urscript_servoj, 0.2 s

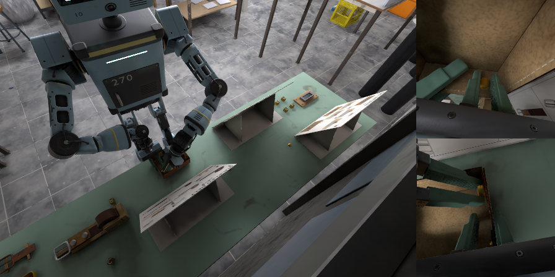R joints 80 23 -118 112 13 -76 -73, 414 -64 818, 66 7 -75, 15 -99 3, 24. L joints 67 21 -86 86 71 -41 -26, 454 -49 831, 13 -63 -76, 99 10 8, 17. Torso joints 500. Base. Camera 928 -102 1795, -46 30 -83, 50 86 3
servoj([1.3959, 0.3939, -2.0548, 1.9461, 0.2185, -1.3275, -1.2814]) # right
rq_move(200) # right
servoj([1.1761, 0.3718, -1.4989, 1.4952, 1.2339, -0.7075, -0.4546]) # left
rq_move(215) # left
set_torso([0.500])
set_base([0.000, 0.000, 0.0000])

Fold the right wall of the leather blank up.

servoj([1.3908, 0.3831, -2.0635, 1.9212, 0.2408, -1.3217, -1.2966]) # right
rq_move(207) # right
servoj([1.1788, 0.3493, -1.4959, 1.4766, 1.2338, -0.7037, -0.4553]) # left
rq_move(255) # left
set_torso([0.499])
